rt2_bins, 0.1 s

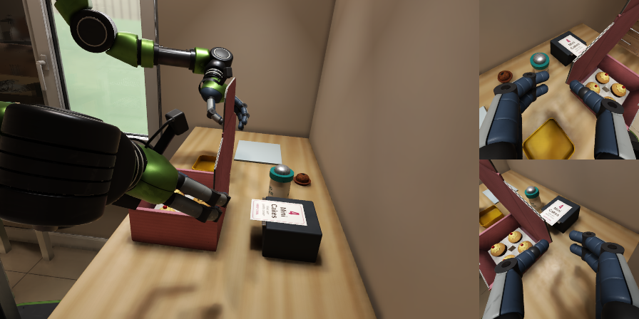R 535 -266 191, 70 43 -58, 52 -85 0, 31, tips 0 -25 145, 12 24 147, -12 24 147. L 626 86 191, 40 -71 -58, -87 -49 0, 32, tips 0 25 145, 12 -24 146, -12 -24 146. Base. Camera 511 -622 418, 17 89 -42, 98 -15 8

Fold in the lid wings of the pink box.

0 129 134 128 128 128 128 191 128 128 128 128 128 128 128 128 128 126 121 127 128 128 128 190 128 128 128 128 128 128 128 128 128 128 128 128
